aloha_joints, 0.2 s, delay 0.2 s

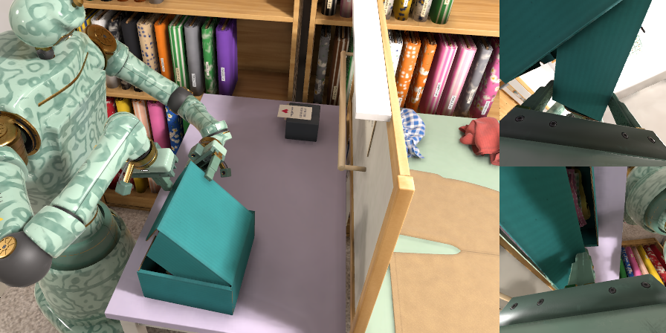R joints 95 56 -67 132 -121 103 133, 425 -161 221, 20 30 -93, -98 2 -20, 0. L joints 54 19 -56 96 127 -43 80, 479 -112 185, -2 -100 0, 71 -1 71, 95. Torso joints 249. Base. Camera 742 -868 944, -12 74 -66, 99 17 0
[0.940, 0.333, -0.969, 1.668, 2.223, -0.752, 1.395, 0.86, 1.655, 0.976, -1.168, 2.302, -2.107, 1.804, 2.320, 0.00, 0.249, 0.000, 0.000, 0.000]

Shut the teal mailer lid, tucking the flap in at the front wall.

[0.936, 0.329, -0.968, 1.667, 2.219, -0.759, 1.378, 0.84, 1.631, 0.975, -1.182, 2.300, -2.132, 1.782, 2.331, 0.00, 0.249, 0.000, 0.000, 0.000]
